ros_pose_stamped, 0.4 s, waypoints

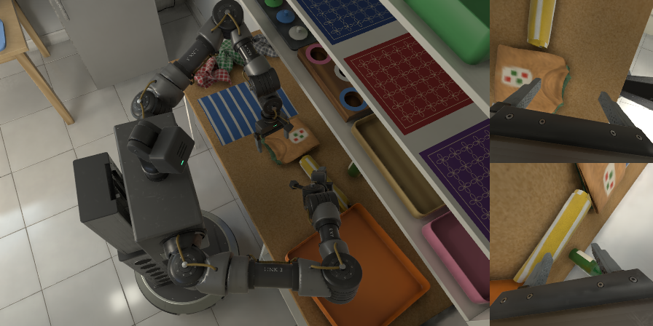R 597 -46 945, 52 47 -71, 14 77 62, 74. L 465 146 971, 6 -27 -96, -97 -23 0, 110. Base. Camera 129 -456 2175, 15 41 -90, 95 -30 2
right_pose: {position: {x: 0.5969, y: -0.0461, z: 0.9450}, orientation: {x: 0.157, y: 0.911, z: 0.300, w: 0.236}}
right_gripper: {position: 0.0742}
left_pose: {position: {x: 0.4654, y: 0.1458, z: 0.9710}, orientation: {x: 0.777, y: -0.613, z: 0.109, w: 0.087}}
left_gripper: {position: 0.1100}
base: {forward: 0.0000, left: 0.0000, turn_left: 0.000}

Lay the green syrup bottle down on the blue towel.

right_pose: {position: {x: 0.6057, y: -0.0547, z: 0.9517}, orientation: {x: 0.005, y: 0.917, z: 0.182, w: 0.355}}
right_gripper: {position: 0.0802}
left_pose: {position: {x: 0.4655, y: 0.1452, z: 0.9718}, orientation: {x: 0.777, y: -0.613, z: 0.109, w: 0.087}}
